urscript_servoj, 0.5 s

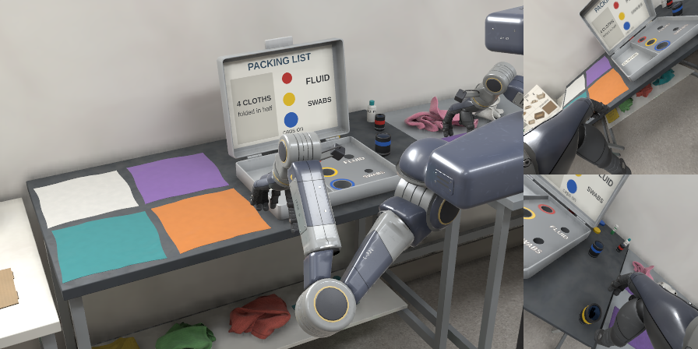R joints 55 75 -65 93 56 -82 28, 567 -284 118, 0 0 -100, 100 0 0, 72, tips 15 4 124, 24 90 125, 6 90 125, -10 40 66, -21 39 59. L joints 103 71 -50 121 85 -97 9, 328 400 172, 0 0 -100, -100 0 0, 96, tips 15 12 123, 21 -106 124, 4 -106 125, -13 -107 122, -28 -104 102. Torso joints 515. Base. Camera -828 966 924, 81 -37 -45, -43 -90 -3
servoj([0.9613, 1.3030, -1.1424, 1.6210, 0.9817, -1.4308, 0.4937]) # right
rq_move(65) # right
set_thumb([0.015, 0.004, 0.124]) # right
set_index([0.024, 0.090, 0.125]) # right
set_middle([0.006, 0.090, 0.125]) # right
set_ring([-0.010, 0.040, 0.066]) # right
set_little([-0.021, 0.039, 0.059]) # right
servoj([1.7901, 1.2338, -0.8722, 2.1056, 1.4813, -1.6976, 0.1491]) # left
rq_move(0) # left
set_thumb([0.015, 0.012, 0.123]) # left
set_index([0.021, -0.106, 0.124]) # left
set_middle([0.004, -0.106, 0.125]) # left
set_ring([-0.013, -0.107, 0.122]) # left
set_little([-0.028, -0.104, 0.102]) # left
set_torso([0.515])
set_base([0.000, 0.000, 0.0000])

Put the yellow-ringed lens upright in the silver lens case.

servoj([0.9728, 1.2587, -1.1710, 1.6321, 0.9441, -1.4026, 0.4934]) # right
rq_move(89) # right
set_thumb([0.015, 0.012, 0.124]) # right
set_index([0.024, 0.087, 0.125]) # right
set_middle([0.006, 0.087, 0.125]) # right
set_ring([-0.010, 0.040, 0.065]) # right
servoj([1.7886, 1.2353, -0.8709, 2.1068, 1.4824, -1.6983, 0.1523]) # left
